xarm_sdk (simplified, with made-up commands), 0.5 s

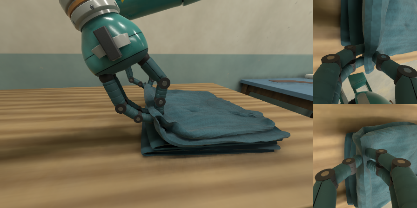R 539 -213 105, -15 -40 -90, -30 -85 43, 3, tips 0 -12 147, 12 8 148, -12 8 148. L 341 -125 102, -14 -39 -91, -30 -86 41, 4, tips 0 16 147, 12 -5 148, -12 -5 147. Base. Head -30 24. Camera 180 -46 197, 79 -46 -41, -50 -87 0
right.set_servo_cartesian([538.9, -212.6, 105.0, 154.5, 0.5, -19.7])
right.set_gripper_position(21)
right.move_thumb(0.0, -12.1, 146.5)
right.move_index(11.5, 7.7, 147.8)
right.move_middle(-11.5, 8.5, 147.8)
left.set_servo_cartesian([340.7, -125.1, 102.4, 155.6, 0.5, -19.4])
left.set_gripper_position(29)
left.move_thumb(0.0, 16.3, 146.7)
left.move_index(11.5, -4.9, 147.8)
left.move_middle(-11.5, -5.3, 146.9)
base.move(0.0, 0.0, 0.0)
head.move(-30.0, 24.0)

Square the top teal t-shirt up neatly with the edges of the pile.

right.set_servo_cartesian([540.1, -208.8, 75.7, 151.6, 0.6, -19.8])
right.set_gripper_position(0)
right.move_thumb(0.0, 3.5, 139.5)
right.move_index(11.5, -4.9, 142.5)
right.move_middle(-11.5, -4.7, 142.0)
left.set_servo_cartesian([341.9, -121.8, 73.0, 152.8, 0.7, -19.4])
left.set_gripper_position(0)
left.move_thumb(0.0, -0.8, 139.7)
left.move_index(11.5, 7.4, 141.9)
left.move_middle(-11.5, 5.7, 141.9)
head.move(-29.9, 23.8)
